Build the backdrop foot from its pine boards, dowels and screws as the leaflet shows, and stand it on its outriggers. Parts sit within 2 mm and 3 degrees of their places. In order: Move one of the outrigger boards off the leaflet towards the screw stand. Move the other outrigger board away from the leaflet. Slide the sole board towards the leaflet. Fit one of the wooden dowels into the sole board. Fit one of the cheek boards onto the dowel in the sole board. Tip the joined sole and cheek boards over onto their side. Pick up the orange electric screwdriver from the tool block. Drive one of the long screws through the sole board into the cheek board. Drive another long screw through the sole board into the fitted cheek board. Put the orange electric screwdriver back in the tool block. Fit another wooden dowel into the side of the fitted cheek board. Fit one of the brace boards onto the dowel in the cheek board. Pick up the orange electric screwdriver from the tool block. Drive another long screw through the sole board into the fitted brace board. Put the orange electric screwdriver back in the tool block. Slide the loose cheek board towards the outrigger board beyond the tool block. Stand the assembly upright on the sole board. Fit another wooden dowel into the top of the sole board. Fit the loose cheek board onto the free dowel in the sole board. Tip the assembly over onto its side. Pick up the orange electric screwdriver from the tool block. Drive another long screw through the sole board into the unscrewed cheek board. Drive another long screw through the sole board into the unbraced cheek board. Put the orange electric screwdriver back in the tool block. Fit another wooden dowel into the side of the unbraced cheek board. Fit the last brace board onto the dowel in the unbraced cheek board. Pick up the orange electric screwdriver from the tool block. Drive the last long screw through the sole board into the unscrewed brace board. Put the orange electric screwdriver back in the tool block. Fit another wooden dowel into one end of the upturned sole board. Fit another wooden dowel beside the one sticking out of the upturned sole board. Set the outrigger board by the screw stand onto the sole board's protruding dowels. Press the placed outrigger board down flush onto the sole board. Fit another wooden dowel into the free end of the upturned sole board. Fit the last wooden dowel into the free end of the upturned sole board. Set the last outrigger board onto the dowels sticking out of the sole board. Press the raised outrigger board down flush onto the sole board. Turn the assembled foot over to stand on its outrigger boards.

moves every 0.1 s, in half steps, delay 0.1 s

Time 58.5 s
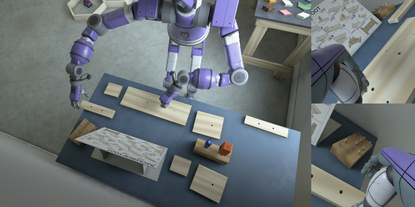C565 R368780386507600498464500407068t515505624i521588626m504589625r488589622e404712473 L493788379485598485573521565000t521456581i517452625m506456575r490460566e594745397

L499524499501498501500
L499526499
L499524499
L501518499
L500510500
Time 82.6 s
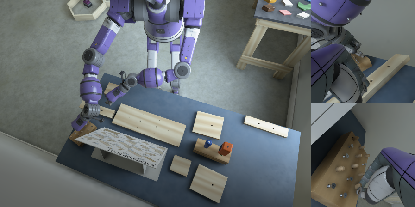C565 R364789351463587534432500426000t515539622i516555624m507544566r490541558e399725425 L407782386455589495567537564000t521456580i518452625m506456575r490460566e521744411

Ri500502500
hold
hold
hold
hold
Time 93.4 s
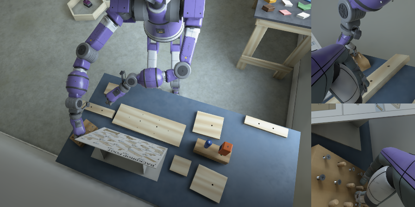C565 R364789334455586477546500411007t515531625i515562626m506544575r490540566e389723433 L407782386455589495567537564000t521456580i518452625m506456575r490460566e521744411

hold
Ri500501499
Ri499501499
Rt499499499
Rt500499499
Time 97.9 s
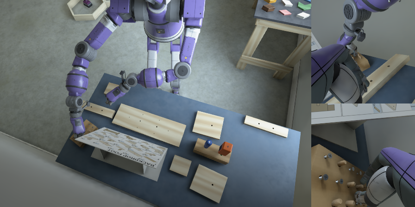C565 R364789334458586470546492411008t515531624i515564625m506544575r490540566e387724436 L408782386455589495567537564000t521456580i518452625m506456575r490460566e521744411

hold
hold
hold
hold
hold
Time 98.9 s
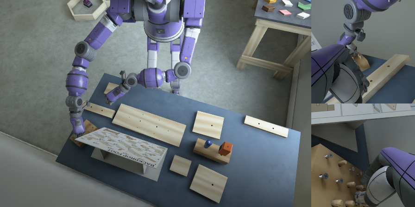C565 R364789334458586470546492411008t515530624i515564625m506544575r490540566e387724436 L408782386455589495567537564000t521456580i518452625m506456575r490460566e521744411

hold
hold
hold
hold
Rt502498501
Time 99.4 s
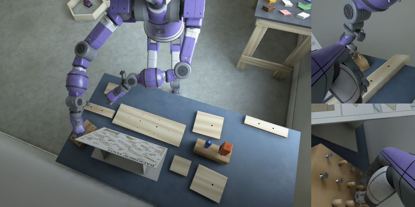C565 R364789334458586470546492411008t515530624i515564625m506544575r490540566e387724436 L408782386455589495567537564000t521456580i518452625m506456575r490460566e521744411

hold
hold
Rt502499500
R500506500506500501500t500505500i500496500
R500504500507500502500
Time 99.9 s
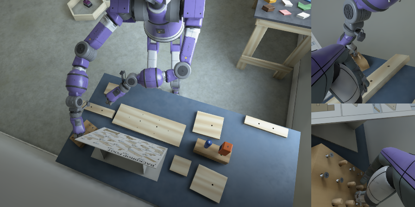C565 R364789334457586472546494411006t515532624i515563626m506544575r490540566e387724436 L407782386455589495567537564000t521456580i518452625m506456575r490460566e521744411

R500502500505500504500i500495500
Rt501505500i500495500
Rt501505500i500497500
Rt501505500i500501500
Rt501506500
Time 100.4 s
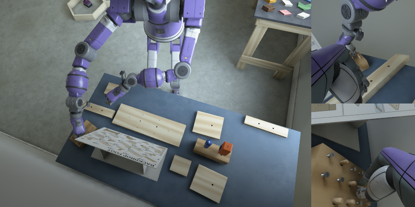C565 R364789334456586474546496411000t514538625i516559626m506544575r490540566e387723435 L407782386455589495567537564000t521456580i518452625m506456575r490460566e521744411

Rt501503499i501495499
Rt501506497i502489497m500500498r500500498
R500500500t502509496i503484495m500500497r500500497
R500496500t501507498i501489497m500500497
R497488500t500501499i500498499m500500497r500500497
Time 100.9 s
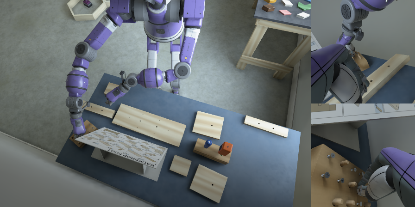C565 R364789334456586474546496411000t515542623i517553625m506544572r490540563e387723435 L407782386455589495567537564000t521456580i518452625m506456575r490460566e521744411

R497476500t500502499i500498499m500500497r500500497
R500466500t501504499i501497499m500500497
R503456500t501505499i501495499m500500497r500501498
R500456500t500498501i499502501m500499503r500500503
R500468500t500501501i500498501m500500506r500500506
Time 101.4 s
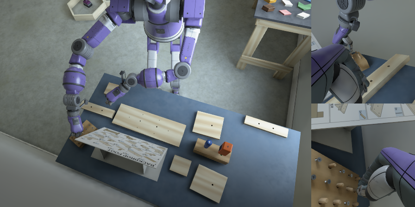C565 R364779334456586474546496411000t515542624i517554625m506544568r490541560e383718438 L407782386455589495567537564000t521456580i518452625m506456575r490460566e521744411

R500482500t500501500i500499500
R502492499t501507498i501492497m500500501r500500501
Rt501513496i502486495m500500497r500500497
Rt501507499i501496499
Rt501503499i500501500m500500497r500500497
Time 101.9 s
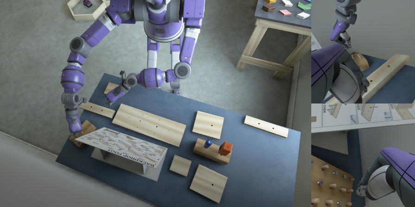C565 R364776334456586474546496411000t514540625i517550625m506544571r490541563e383717438 L407782386455589495567537564000t521456580i518452625m506456575r490460566e521744411

Rt501503499m500500501r500500501
R500500500t500504498i500498499
Rt500503499i501500500m500500502r500500502
Ri500501500m500500502r500500502
hold
hold
Rm500500501r500500501
hold
hold
Rt501503499
hold
hold
hold
hold
hold
hold
hold
hold
hold
hold
hold
Rt500503499
hold
hold
Rt500504499i500501500
hold
hold
hold
Rt500503499i500502500
hold
hold
hold
Ri500501500
hold
hold
hold
Ri500502500
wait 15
Ri500503500
Rt500496501i499512503
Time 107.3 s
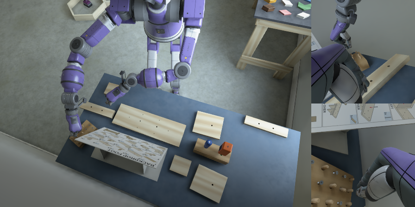C565 R364776334456586474546496411000t514539625i518550625m506543574r490540566e383717438 L407782386455589495567537564000t521456580i518452625m506456575r490460566e521744411

Rt500481503i498525504
Rt500463502i498543501
Rt501456498i499541497
Rt501467495i500526496
Rt501481496i500516496
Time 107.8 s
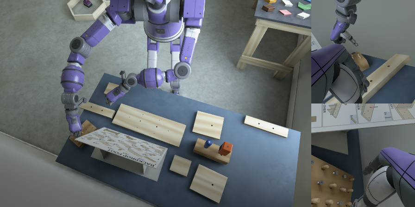C565 R364776334456586474546496411055t515500626i516596627m506544574r490540566e383717438 L407782386455589495567537564000t521456580i518452625m506456575r490460566e521744411

Rt500492498
hold
Ri500503499
R500500500500502500500t500505501i499494501
R501502502500506497500t500511501i499488501
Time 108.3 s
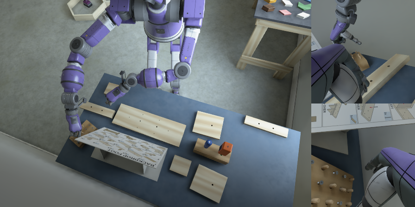C565 R364776334456586474545496411070t515488623i515604624m506544574r490540566e383717438 L407782386455589495567537564000t521456580i518452625m506456575r490460566e521744411

R502504503502512493500t500513501i500489501
R504506505504518489500t500512499i500489494
R504506505506524488500t500511494i500488487
R504506505506526485500t500513486i501487483
R505508506506528485500t501511484i502490488
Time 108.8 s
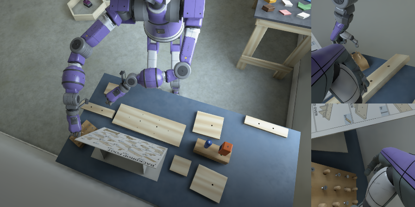C565 R365778336461591485528496404037t515509618i515580613m506544574r490540566e383717437 L407782386455589495567537564000t521456580i518452625m506456575r490460566e521744411

R503508508506528485500t501509489i502490495
R502508506506526485500t501511494i501490499
R502506506505526486500t501510498i501488500
R504506505504522489500t501511499i500495500
R502504503504516492500i501496500
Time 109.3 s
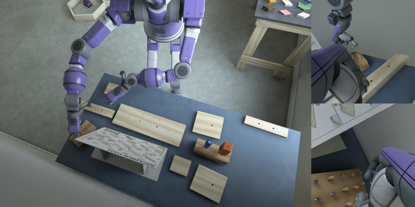C565 R366780338471596497505499400015t517524606i517566608m506544574r490540566e385717435 L407782386455589495567537564000t521456580i518452625m506456575r490460566e521744411

R501502502502510493500i500498500
R501502502500504497500t499495500i500498499
Rt500498499i501495498m500500499r500500499
R498500501t500501500i500499500m500500501r500500501
Rm500500501
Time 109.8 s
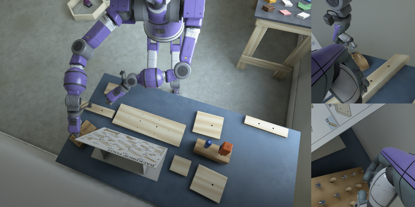C565 R367781338474597500499500400010t517527606i518561607m506543574r490540565e385718434 L407782386455589495567537564000t521456580i518452625m506456575r490460566e521744411

Rt500500501r500500501
Rt501502500i500501500
R500504500t500502500
R500510500
R500518500t500501500
R500524500
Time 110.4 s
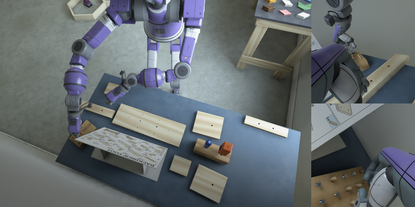C565 R366782338474597500499500400007t517531606i518563608m506543575r490540566e386718434 L407782386455589495567537564000t521456580i518452625m506456575r490460566e521744411

R502520499
R500512500
R500506500
hold
hold
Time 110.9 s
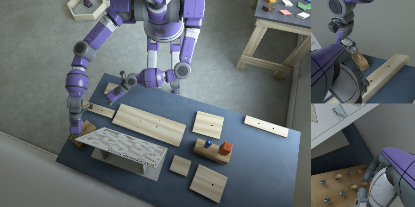C565 R367786338474597500499500400007t517531607i518563608m506543575r490540566e387720433 L407782386455589495567537564000t521456580i518452625m506456575r490460566e521744411

R499502506
R498502514
R496500524500502500500
R495500529500504500500
R494500532e473490531
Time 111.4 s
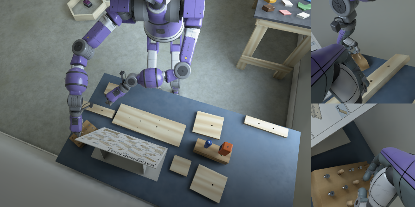C565 R366786342474597500498500400007t517531607i518563608m506543575r490540566e385720437 L407782386455589495567537564000t521456580i518452625m506456575r490460566e521744411

R494500532502502499500
R495500526502502499500
R498502517
R501502507500502500500
hold
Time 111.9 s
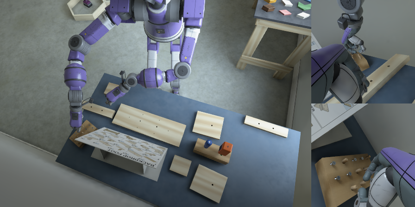C565 R365786349474597501496500400007t517531607i518563608m506543575r490540566e379718444 L407782386455589495567537564000t521456580i518452625m506456575r490460566e521744411

hold
hold
R500504500
R500508500
R500514500
R500520500
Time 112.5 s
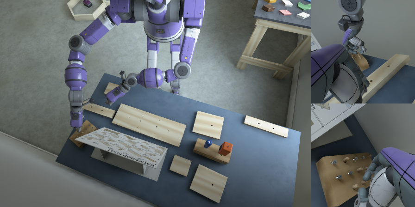C565 R365788349474597502495500400007t517531607i518563608m506543575r490540566e379719444 L407782386455589495567537564000t521456580i518452625m506456575r490460566e521744411

R501522502
R501518502
R500514500
R500508500
R500504500
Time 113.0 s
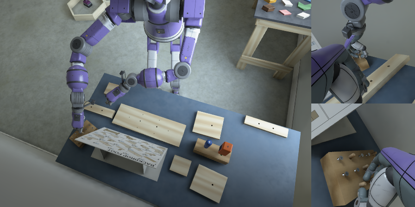C565 R365793349474597502495500400007t517531607i518563608m506543575r490540566e381721443 L407782386455589495567537564000t521456580i518452625m506456575r490460566e521744411

hold
hold
hold
hold
hold
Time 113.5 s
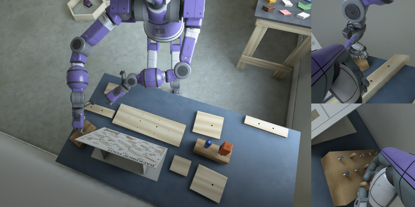C565 R365793349474597501495500400007t517531607i518563608m506543575r490540566e381721443 L407782386455589495567537564000t521456580i518452625m506456575r490460566e521744411

R500502500
hold
hold
hold
Rt500501500i500499500
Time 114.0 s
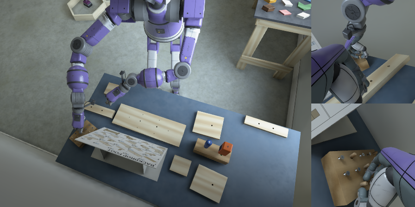C565 R365793349474597501495500400007t517531607i518563608m506543575r490540566e381721443 L407782386455589495567537564000t521456580i518452625m506456575r490460566e521744411

R500498500t500505500i500495500
hold
Ri501495500
Ri501495500
Rt500501500i501495500
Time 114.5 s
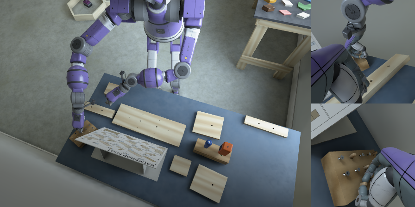C565 R365793349474597501495500400000t517536607i519557608m506543575r490540566e381721443 L407782386455589495567537564000t521456580i518452625m506456575r490460566e521744411

Rt500502500i499500500
Rt500500499i500499499m500500499r500500499
Rt501502497i501497497m500500497r500500497
Rt501504496i501494496
Rt501504497i501495497m500500497r500500497
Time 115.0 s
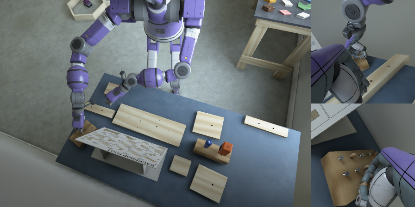C565 R365793349474597501495500400000t518536605i519556607m507544572r490540564e381721443 L407782386455589495567537564000t521456580i518452625m506456575r490460566e521744411

R500498500t500504498i501494498m500500497r500500497
R500492500t500504499m500500497
R500488500m500500497r500500497
R498482501t501505498i501494497m500500497
R500476500m500500497r500501497
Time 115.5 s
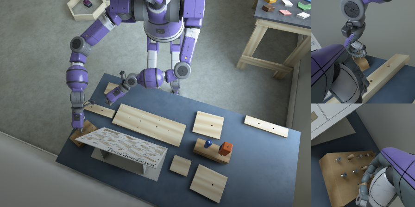C565 R365790349474597501495500400000t518536605i519554607m507544568r490541560e380720443 L407782386455589495567537564000t521456580i518452625m506456575r490460566e521744411

R500468500
R500464500m500500497r500501497
R500462500
R502472499
R500482500m500501499r500501499
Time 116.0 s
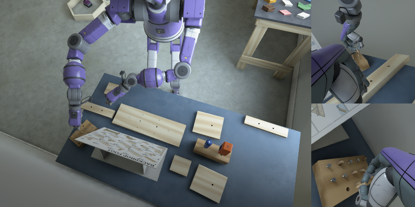C565 R365781349474597501495500400000t518536605i519554607m507544564r490542556e378717445 L407782386455589495567537564000t521456580i518452625m506456575r490460566e521744411

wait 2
R500500500
hold
L504498499
L518494497500498497500
L535486490501496494500
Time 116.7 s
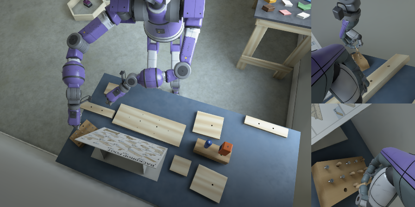C565 R365780349474597501495500400000t518536605i519554607m507545563r490543556e378716445 L408782386456589495567537564000t521456580i518452625m506456575r490460566e522744410

L558478483502496493500
L575472480503494490500
L584470478504494489500e569470472
L585468480504494489500e570464473
L588468477503494488500e571464478
